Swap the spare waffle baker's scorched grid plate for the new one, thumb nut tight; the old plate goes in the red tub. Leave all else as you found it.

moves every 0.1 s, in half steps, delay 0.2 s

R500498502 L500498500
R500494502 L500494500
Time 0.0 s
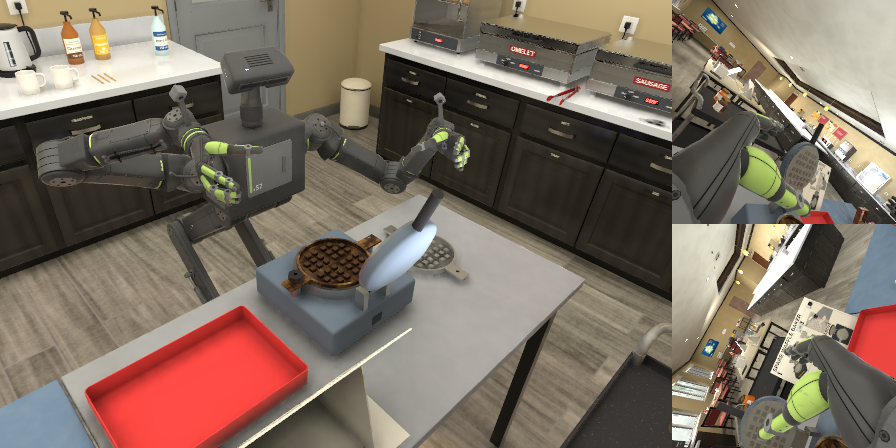C535 R459618458596501474474522406096t515488623i521606624m504606625r487607622l472604602e350638493 L565637525434501425427523564096t515512623i521394624m504394625r487393622l472396602e556706614

R500482500e500482500 L500482502e500482500
R500464500e500466498 L500466502e498466502
R500450502e500454500 L500452502e500454500
R500446502e500450504 L500446500e504450496
R500450500e500452504 L500448500e504452498
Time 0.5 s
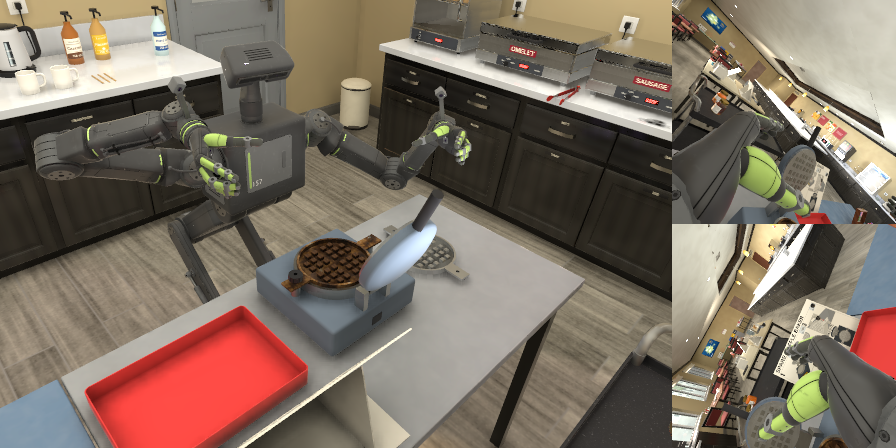C535 R459612458596501474474522406096t515488623i521606624m504606625r487607622l472604602e350634493 L565632525434501425427523564096t515512623i521394624m504394625r487393622l472396602e556702614

R500456500e500458500 L500456502e500456500
R500456502e500460500 L500456502e500458500
R500458502e500462500 L500458500e500460500
R498468500e498468498 L500468500e498466502
R498482500e498480494 L498482502e494480504
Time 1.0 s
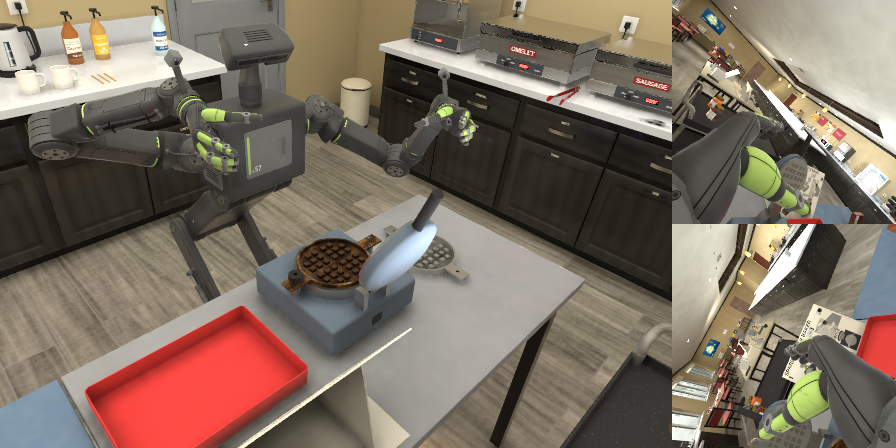C535 R459599458596501474474522406096t515488623i521606624m504606625r487607622l472604602e350622494 L565619525434502425427523564096t515512623i521394624m504394625r487393622l472396602e557689614

hold
R500500502
L500498502
hold
hold
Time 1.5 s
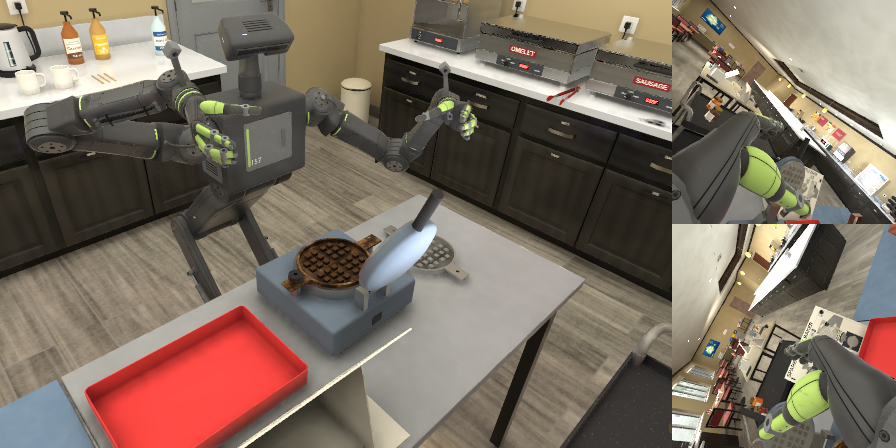C535 R459597458596502474474522406096t515488623i521606624m504606625r487607622l472604602e350617493 L565616525434501425427523564096t515512623i521394624m504394625r487393622l472396602e556685614

B499495494
B496483479
B492469461
B488457447
B486451440
B486450439
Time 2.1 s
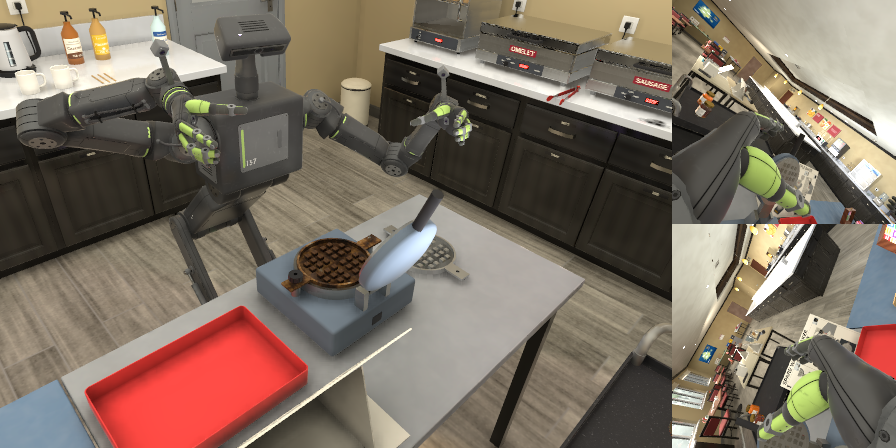C535 R442596453594502466466522408096t515488623i521606624m504606625r487607622l472604602e330618497 L553616511428501430432523570096t515512623i521394624m504394625r487393622l472396602e548685596

B488455445
B491466457
B495480474
hold
hold
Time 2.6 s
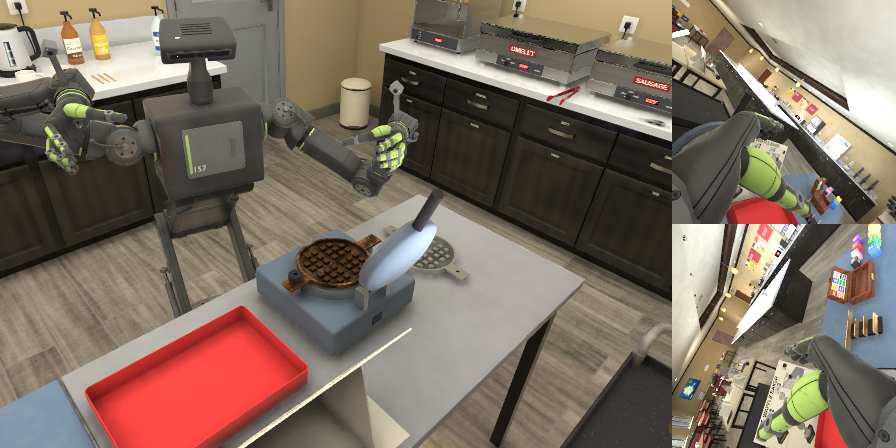C535 R394597444586501449450523416096t515488623i521606624m504606625r487607622l472604602e299617507 L513615481417502445447523581096t515512623i521394624m504394625r487393622l472396602e530685570

hold
hold
hold
hold
hold
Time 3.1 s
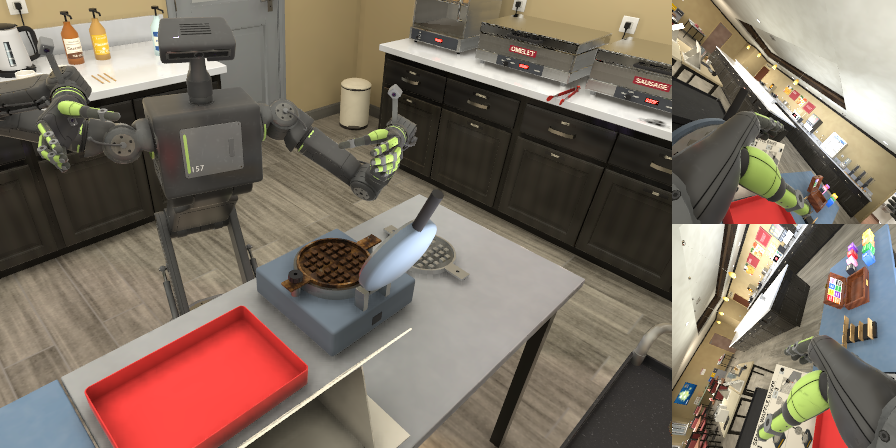C535 R393596445585502448449522417096t515488623i521606624m504606625r487607622l472604602e297617509 L513616480416501446448523582096t515512623i521394624m504394625r487393622l472396602e529685568

hold
hold
hold
hold
Li501500500r500505501
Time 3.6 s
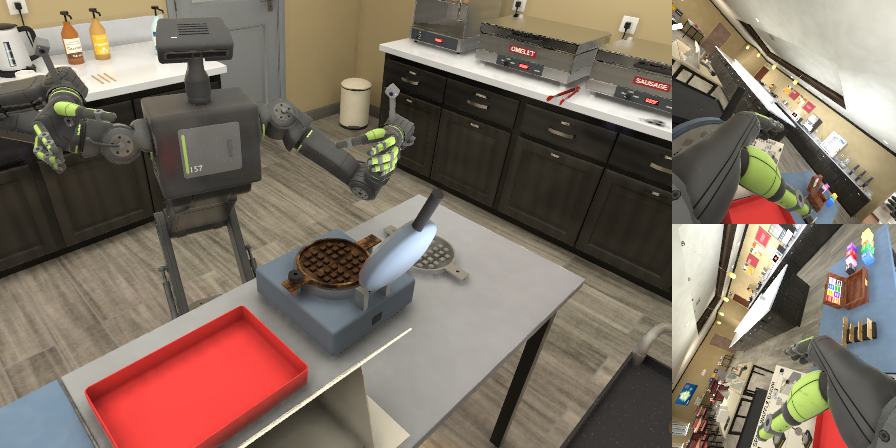C535 R392596444585501448449522417096t515488623i521606624m504606625r487607622l472604602e297617509 L512616479416501446448523582096t515512623i521394624m504394625r487393622l472396602e529685568

Lm501500500r500528499l501515506
Li502500500m502500500r501559478l505546502
Lr502557452l507562477
Lr503531449l505544453
Ll502515461
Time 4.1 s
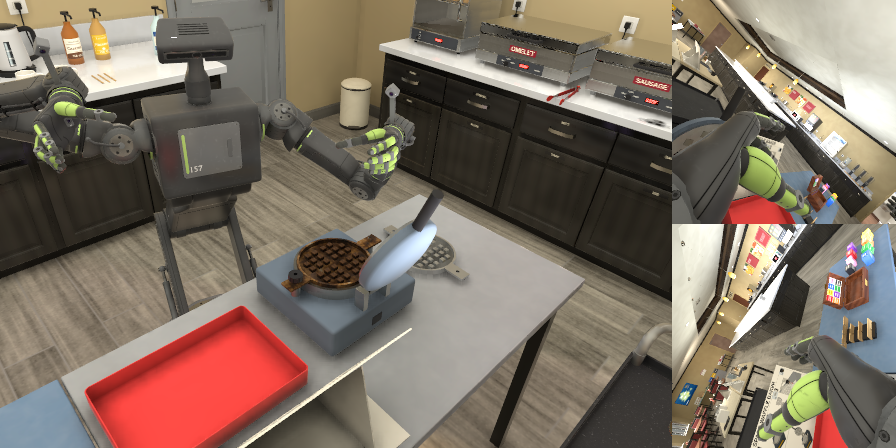C535 R392596444585502448449522417096t515488623i521606624m504606625r487607622l472604602e297617509 L512616479416501446448523582096t515512623i523395624m505394625r487443609l475431608e529685568

Ll500500480
hold
Lr500500499l501500497
Ri501500500r500495501
Rm501500500r500472499l501485506
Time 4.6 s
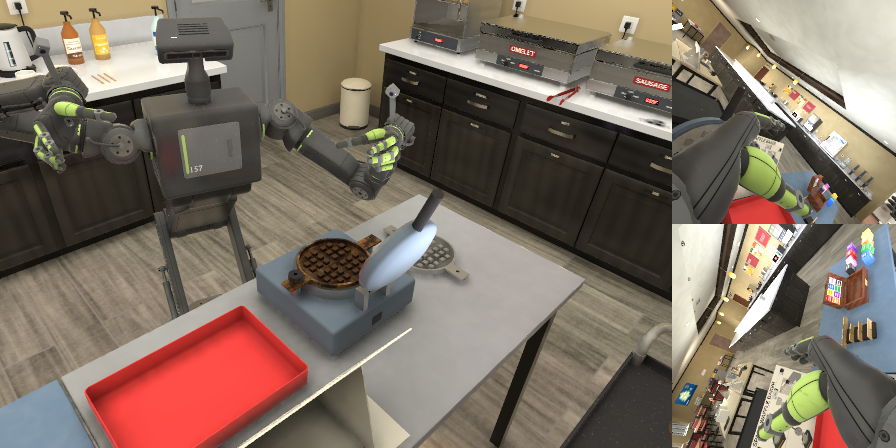C535 R392596444585502448449522417096t515488623i521606624m504606625r487607622l472604602e297617509 L512616479416502446448523582096t515512623i523394624m506394625r490460567l478461561e529685568

Ri502500500m502500500r501440477l505454502
Rr502443452l507438477
Rr506470449l506456454
Rr502494471l504485459
Rr500500490l500500480
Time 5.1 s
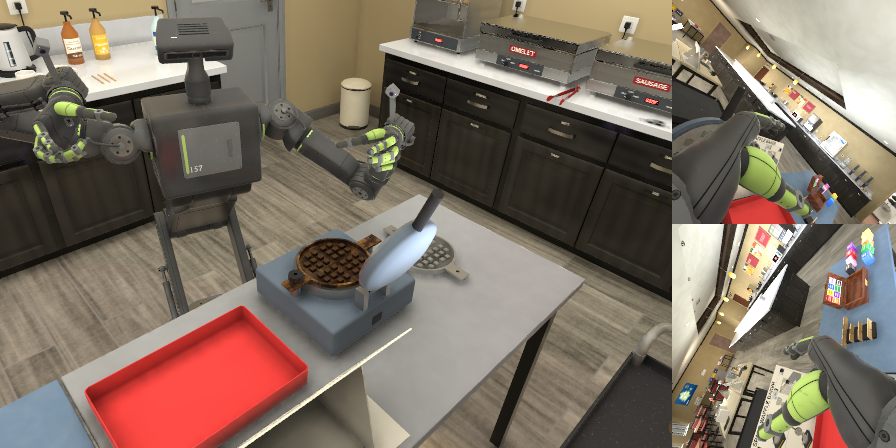C535 R392596444585502448449522417096t515488623i523605624m506606625r490541585l477544592e297617509 L512616479416502446448523582096t515512623i523394624m506394625r490460566l479461560e529685568

Rr500500497l501500495
Rl501500498
R500502502502498498500
R502508500506496494500
R504518498513492489500e496512500
R508526499519490485500e494514500
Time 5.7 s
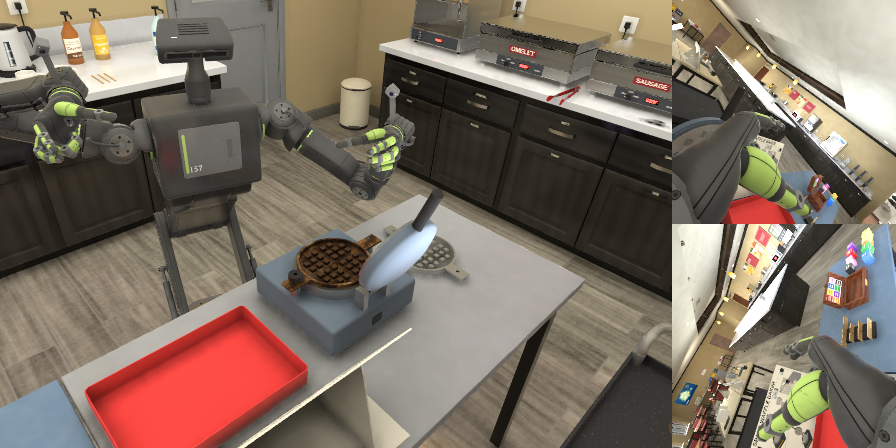C535 R392597444586501448449523417096t515488623i523606624m506606625r491540566l479539560e297617508 L512616479416501446448523582096t515512623i523394624m506394625r490460566l479461560e529685568

R512530501523486479500e492524496
R516536503528482474500e490532493
R520540505534480468500e488536493
R525542510538476462500e493542490
R531540514543474457500e495550484
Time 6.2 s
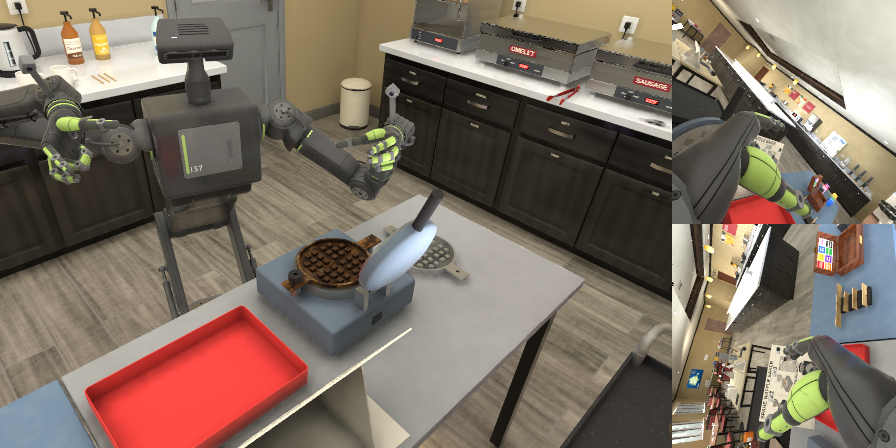C535 R395605444591494460468550419096t515488623i523606624m506606625r491540566l479539560e294625507 L512616479416502446448523582096t515512623i523394624m506394625r490460566l479461560e529685568

R537534518547472453500e497548482
R541528523551470449500e503546478
R545522525556468443500
R547514525560468442500
R547508523564468440500
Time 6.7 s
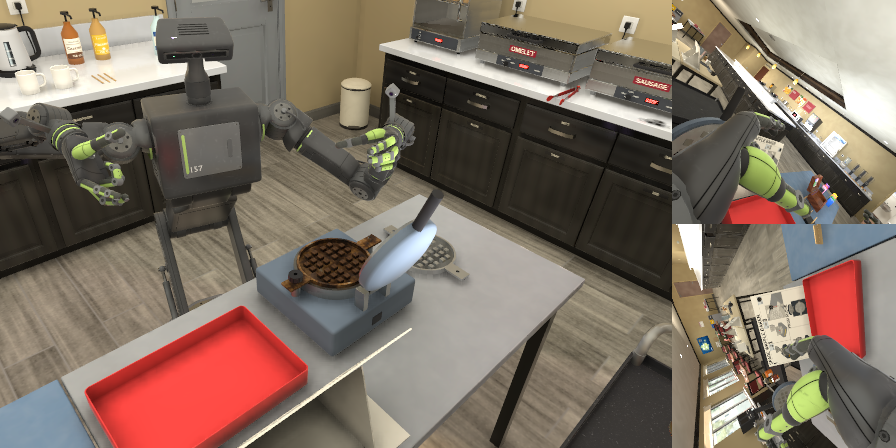C535 R405614449591466475517583448096t515488623i523606624m506606625r491540566l479539560e294638502 L512616479416502446448523582096t515512623i523394624m506394625r490460566l479461560e529685568

R547502521566470440500e520550461 Le500500500
R545500515570472442500e527542458
R547498511571472446500e533542454
R548504505573474450500e535538454
R548510499573478454500
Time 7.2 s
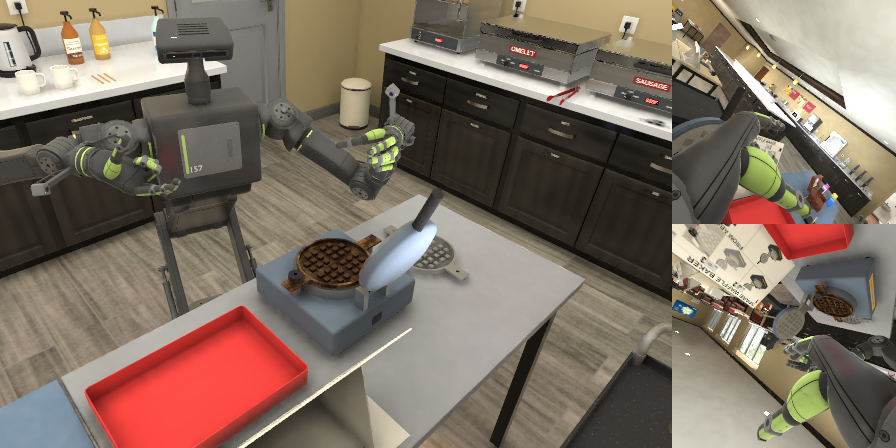C535 R415614453572438469566575505096t515488623i523606624m506606625r491540566l479539560e299648494 L512616479416502446448523582096t515512623i523394624m506394625r490460566l479461560e529685568

R550518495574482463500
R554526495574484469500
R554534495570486476500
R554546495565490484500
R552550497561494490500
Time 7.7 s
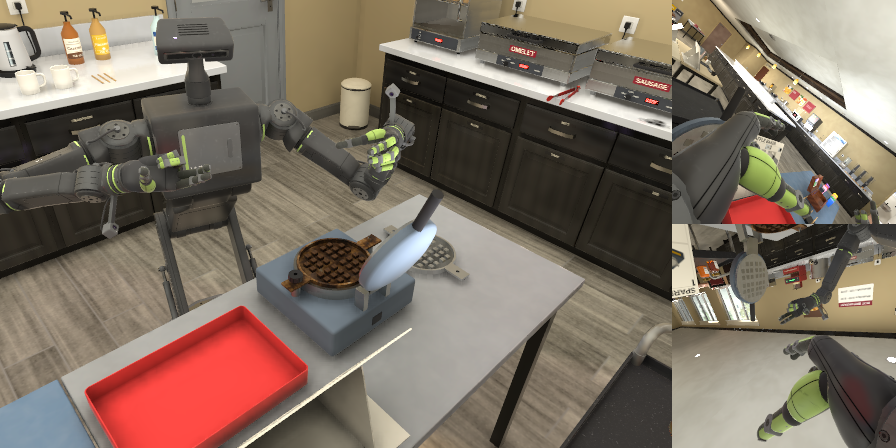C535 R430620450555448435581515557096t515488623i523606624m506606625r491540566l479539560e312655479 L512616479416502446448523582096t515512623i523394624m506394625r490460566l479461560e529685568

R548554499557496494500
R542558501552498499500e536494474
R538558504544500503500e534486476
R532552506538502504500e531486478
R524550505532502506500e527492484
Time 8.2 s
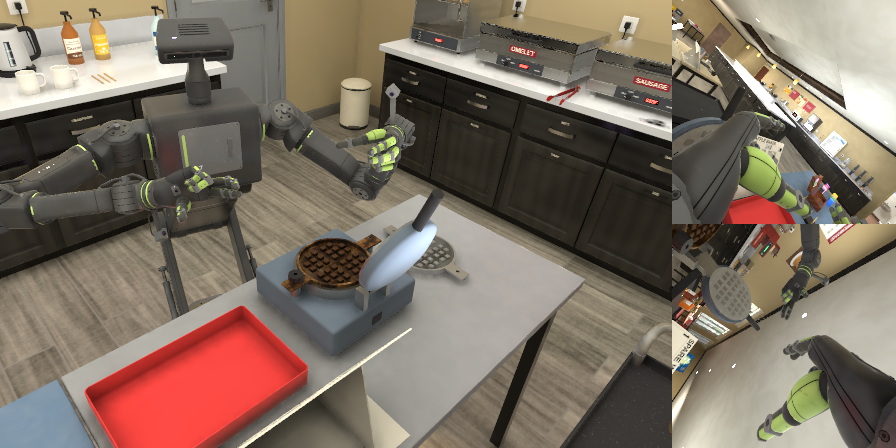C535 R443636448555484418578477558096t515488623i523606624m506606625r491540566l479539560e323655471 L513616479416501446448523582096t515512623i523394624m506394625r490460566l479461560e529684568

R518540505524502505500e521488487
R512530505518502505500
R508520504514502505500
R504510504
hold
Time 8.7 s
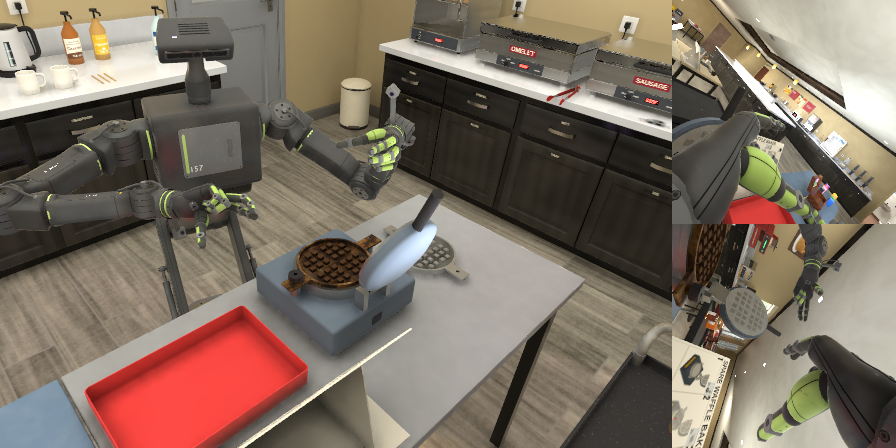C535 R449648449554505416580467550096t515488623i523606624m506606625r491540566l479539560e328653468 L513616479416501446448523582096t515512623i523394624m506394625r490460566l479461560e529685568

R498500502
R498498502500500500500
hold
R502498500506504498500t500506501i500490501m500493500 L500502506502498496500t500494501i500509501m500507500
R518506493526516496500t500512501i500485501m500488500 L503522520511492481500t500488501i500515501m500512500
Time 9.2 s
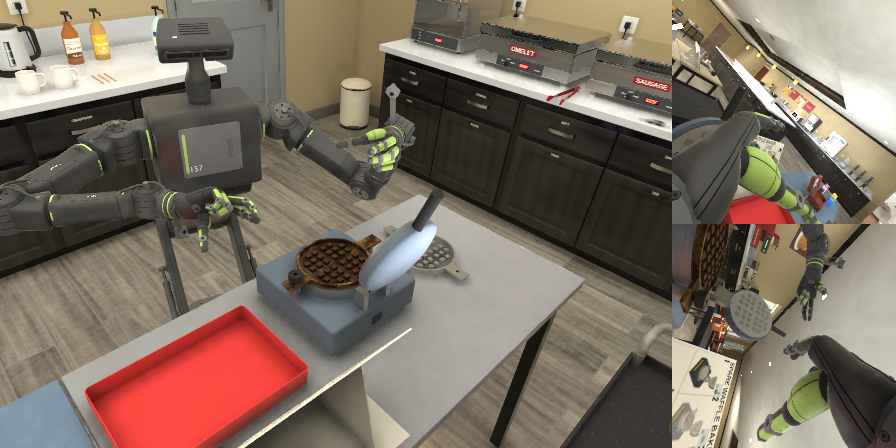C535 R450650449553509416581467548096t515488623i523606624m506606625r491540566l479539560e329653467 L512616479416501446448523582096t515512623i523394624m506394625r490460566l479461560e529685568

R537514488547526493500t500513501i500487500m500488500 L508542535520486465500t500487501i500513500m500512500
R545520491555532491500t500513500i501489500m500488500e592500468 L515552543525482457500t500488500i501511500m500512500
R545520493555534491500t500513500i501488500m500488500e596496472 L521556547525482457500t500487500i501512500m500512500
R542520495555534491500t500513500i500488500m500488500 L527558552527482460500t500487500i500510500m500512500
R542520497555534491500t500511500i500495500m500489500 L529560554527482460500t500495500i500505500m500505500
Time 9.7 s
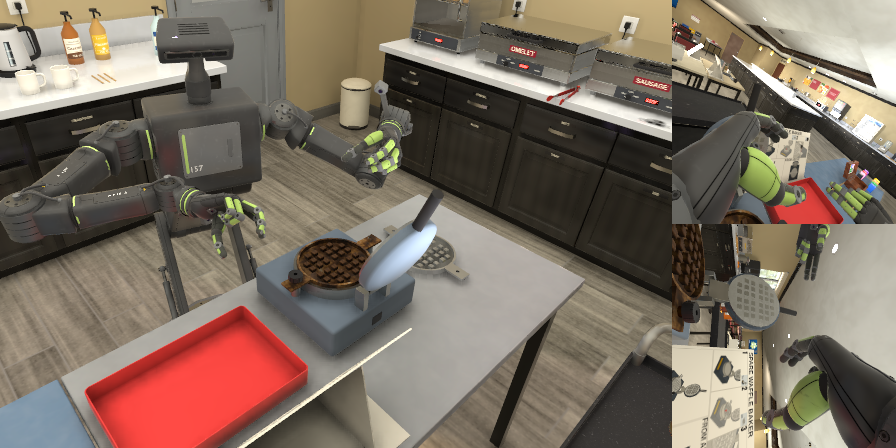C535 R457655446538535415585450517068t515505624i524586625m506590625r491540566l479539560e342653462 L516627486426530439445525580069t515496624i524413625m506410625r490460566l479461560e533681578

R542518501555536491500t500503500i500496500m500495500 L533558556526482462500t500497500i500502500m500505500
R540520504555536493500t500502500i500498500m500496500 L535558556526482468500t500497500i500503500
R540520508554536495500t500503500i500496500 L536556558524482469500t501482498i499510499m500509498r500500498l500500498
R537520512552538495500t501516498i499491499m500492498r500500497l500500498 L534556560524484471500t500494499i500504499m500504499r500500499l500500499
R537522516552538495500t500506499i500497499m500497499r500500499l500500499e589500518 L532556562522484475500t500503500i500497500m501499500r500500501l500500501
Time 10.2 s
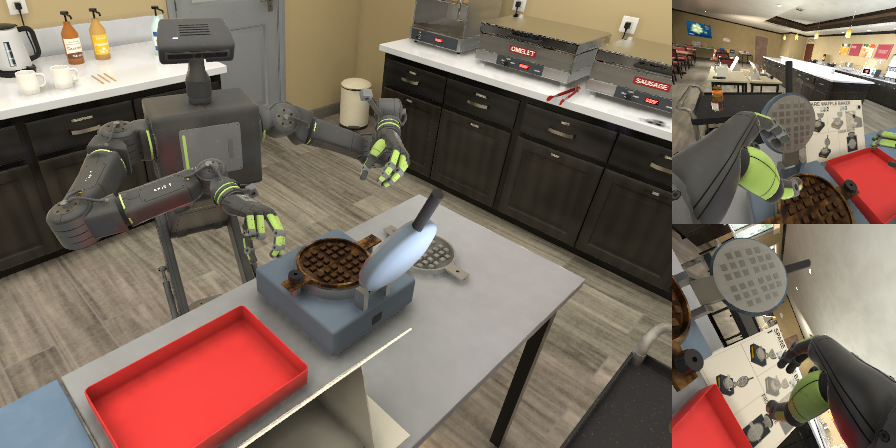C535 R468663447517574434578449463046t515516624i524576625m506577625r491540566l479539560e368654459 L526645501454566440440526575048t515485624i524423625m506421625r490460566l479461560e535675600

R537524520552538495500t500496500i500503500m501502500r500500501l500500501 L530558562521484477500r500500501
R535524524550540497500l500500501 L528560562521484479500m500497501
R532528528550540499500e569484524 L526562562519486481500l501500500
R530530534550540501500e559458522 L524562562519486483500
R524526532544538501500e545458519 L519558555517486485500
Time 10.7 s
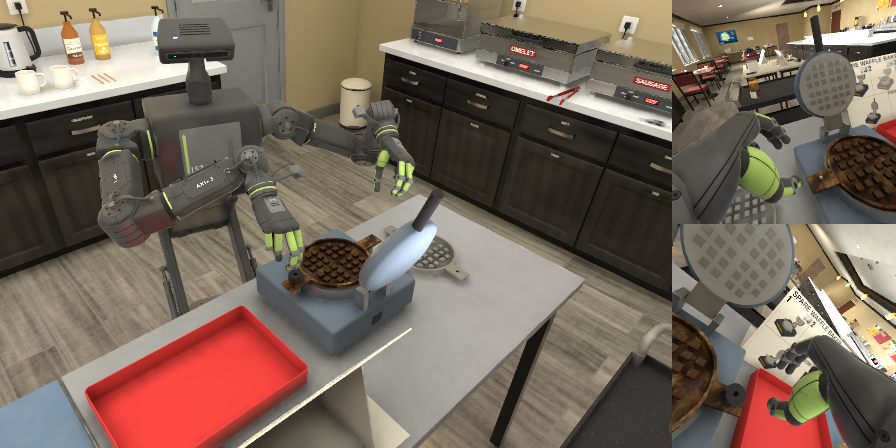C535 R479672455502598479551481416043t515518624i524575625m507576625r491540566l479539560e395654465 L538664519481585451434526570047t515484624i524422625m506422625r490460566l478461560e527684614

R513516519526522500500e525478512 L510534533511492491500
L501510512
R496498500
hold
R498496502500500500500
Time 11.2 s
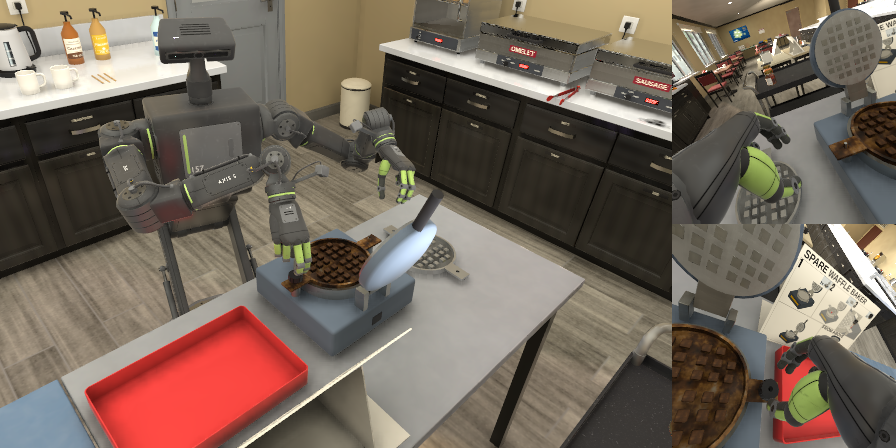C535 R483676460500600500535500406044t515517624i524576625m507576625r491540566l479539560e401649467 L541672527490590457431525568048t515484624i524422625m506422625r490460566l479461560e521689618

R498498502
L496496500
L494494500
hold
hold
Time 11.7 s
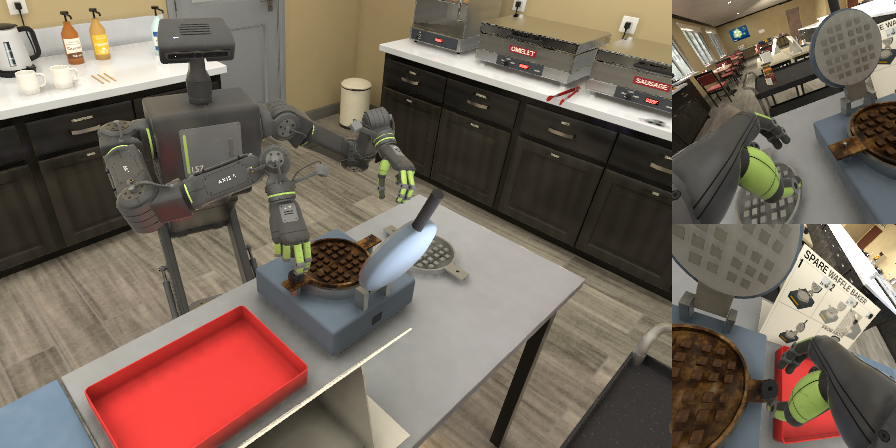C535 R483676460500600500535501406044t515517624i524576625m507576625r491540566l479539560e401649467 L541672527490590457431525568048t515484624i524422625m506422625r490460566l479461560e522689618

R496500500
R494520500e490498495
R492540500498500498500t500501500e488500493
R492544500t500510499i500496500m499497500r499500499l500500499e490514495
R494536502500500500500t500503500i500498500r499500500l501500500e498520500
R498518502t501512498i500494499m500494499r500500499l500500499e498506500
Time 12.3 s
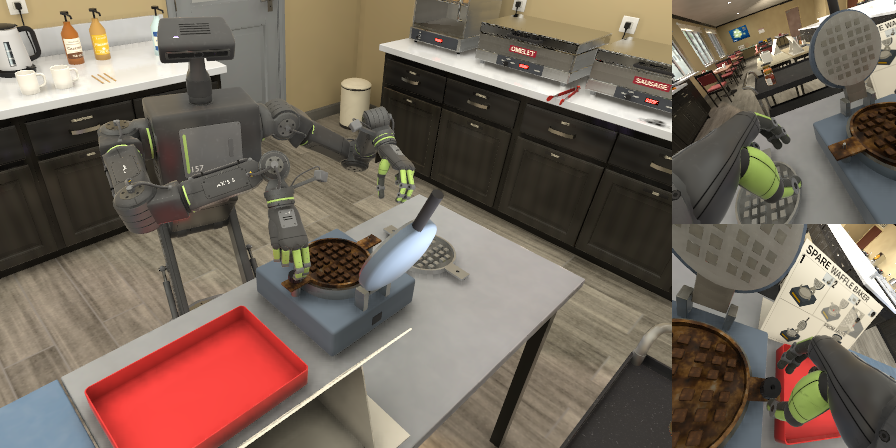C535 R482681460500600500535500406044t515517624i524576625m507576625r491540566l479539560e400649466 L541672527490590457431525568048t515484624i524422625m506422625r490460566l479461560e522689618

Rt500497500i500501500m500499500r500501500l500500501e500498500
Rt500496501
Rt500496501i500496501m500496501r500500501
R496498500t500502500i500498500m500499500
Rt501517496i499493498m500493498r500500498l500500498
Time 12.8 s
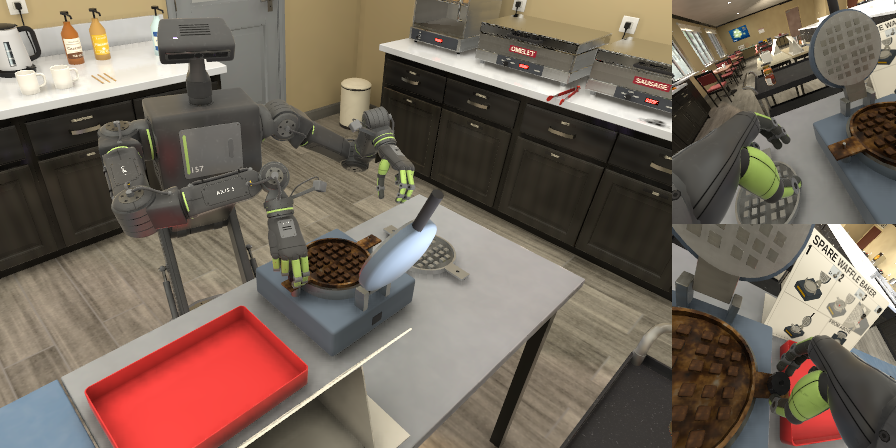C535 R482686460500600500535500406037t515521624i524573625m506573625r490541566l479539560e399651466 L541672527490590457431525568048t515484624i524422625m506422625r490460566l479461560e522689618

Rt500510500i500495500m500495500r500500499l500500499
Rt499497501i500497501m500497501
Rt500499501i500501501m500501501r500500501
Rt501516495i499494497m500494497r500500499l501500499
Rt503532488i498486495m500487494r500500497l501500497
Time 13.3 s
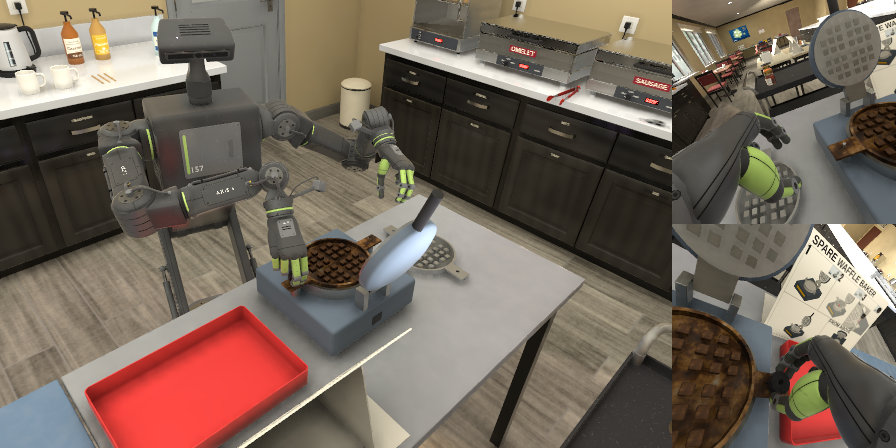C535 R482686460500600500535500406027t515525625i524568626m506566625r490540565l478539559e399651466 L541672527490590457431525568048t515484624i524422625m506422625r490460566l479461560e522689618

R498498502500494500500t505539482i498482493m499483492
R498496500500462500500i498482494m499485493r500500497l501500497
R498496500500426500500t505538483i498480494m499483493r500500497
R498496500500410498500i498480493l500501498
R498496500500406498500r500500497l500500498
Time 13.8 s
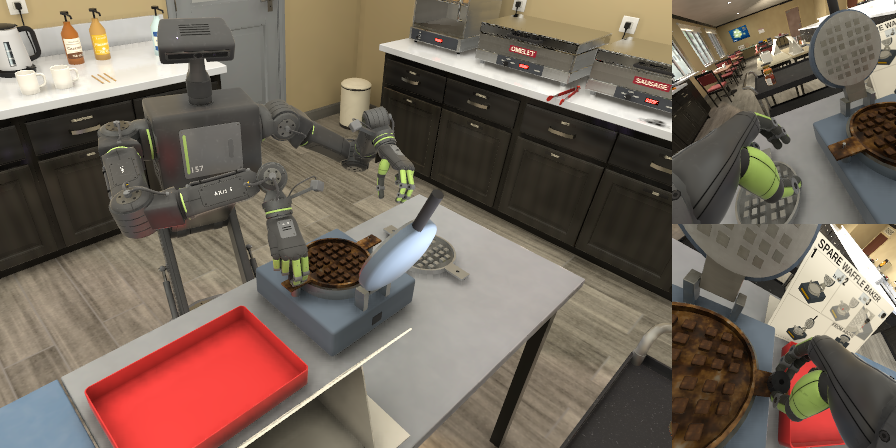C535 R482686460499600500545500411022t515529623i523567625m505564624r490540562l479539556e396651465 L541672527490590457431525568048t515484624i524422625m506422625r490460566l479461560e522689618

R498498502500406500500l500500498
R498498502500412500500
R498496502500444498500t505536483r500501498l500501498
hold
hold
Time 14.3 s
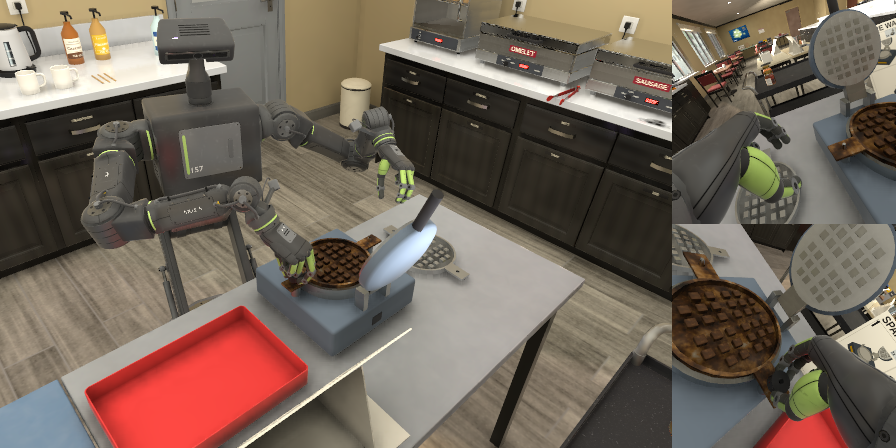C535 R482686459500600499597500475021t515529624i524567625m505563624r490540558l479540553e385655461 L541672527490590457431525568048t515484624i524422625m506422625r490460566l479461560e522689618

Rt504529489i497483495m501488495r499501499l500501499
Rt503520494i498488497m501492497
Rt501507498i499496499m500497499r500501500
R500498504t500499500i500501500m499501500r501499501l500499501
R500498502t500497500i500503500m499503500
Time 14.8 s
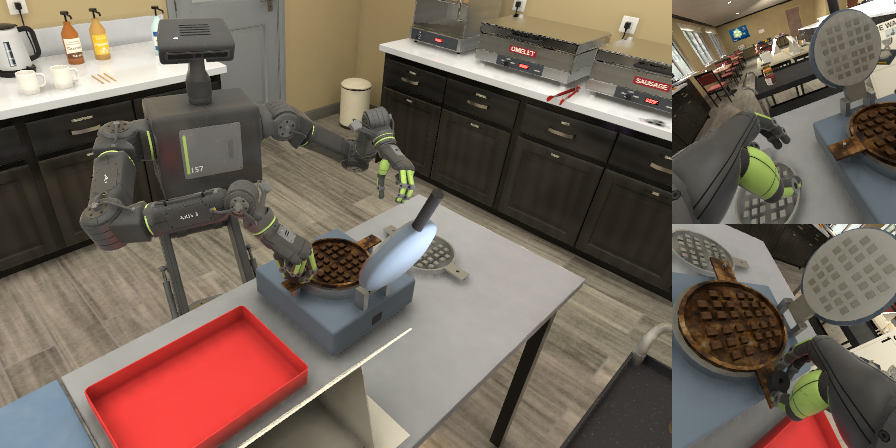C535 R482686459501600499599499483022t514529624i524567625m506564624r490541556l478541551e384656461 L541672527490590457431525568048t515484624i524422625m506422625r490460566l479461560e522689618

R502498502i500503500
R506498500m500502500
R508498495i500498500
R512498473500500500500t501502499i500498500e514488503
R507496454t501504499
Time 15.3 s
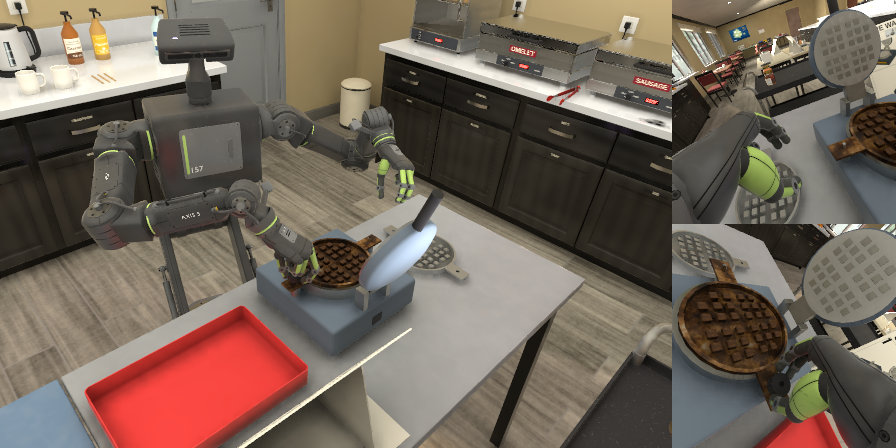C535 R483686459500600500599500483031t514523624i524570625m505567624r491540557l478540552e386656462 L541672527490590457431525568048t515484624i524422625m506422625r490460566l479461560e522689618

R470498462t500507499
R438500490t500503499r500500501
R456498525t500499500m501501500r500499502l500500503
R499496556i500501500m501502501r499501505l501499503
R511498579t500499501r499501504
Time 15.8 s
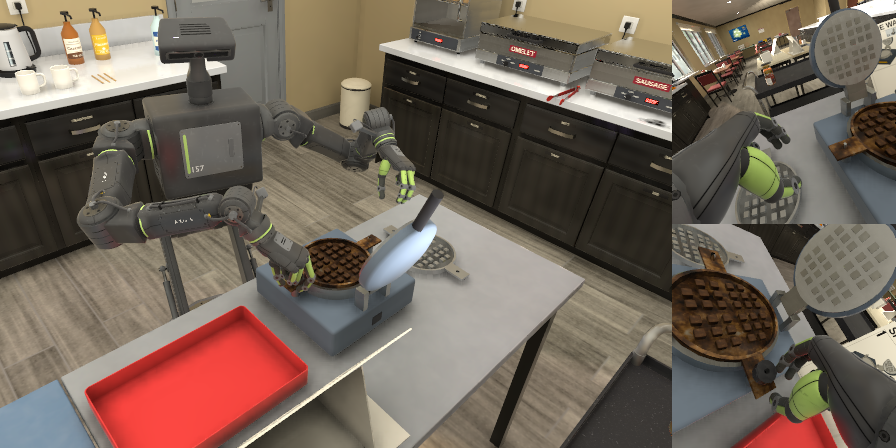C535 R479686453500600500599500483027t515526623i524568625m505567624r491540558l478540552e381655460 L541672527490590457431525568048t515484624i524422625m506422625r490460566l479461560e522689618

R512498595i503496500r500500503l500500502
R530498558i501487498m501497499r500500502l500500502
R552498507i500494499m502487497r500500502
R528498464i500499500m501496499l500500502
R491502445i500501501r500500502
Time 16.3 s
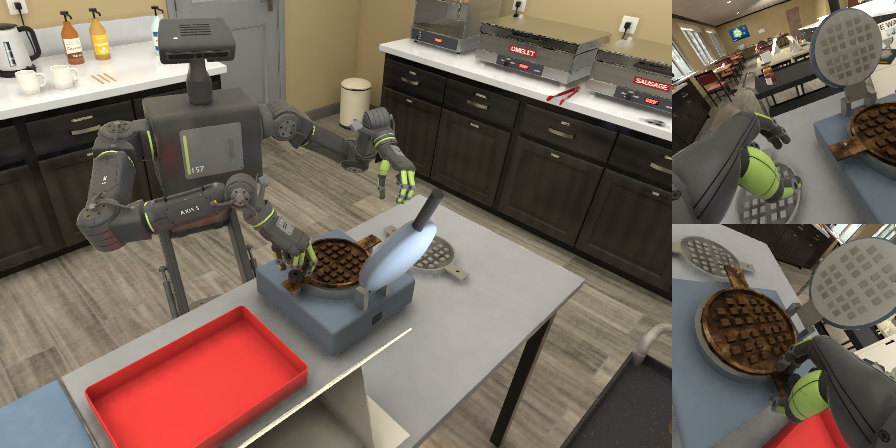C535 R482686467500600499599499483032t515524624i524569625m505572626r490540563l478540556e384656461 L541672528490590457431525568048t515484624i524422625m506422625r490460566l479461560e521690618

R488500439m500501500l500500502
R494500436t494502500l501500501
R470500460t492507499m500501500l501500501e472498492
R440498492t497505499e443498484
R458496529t500501500
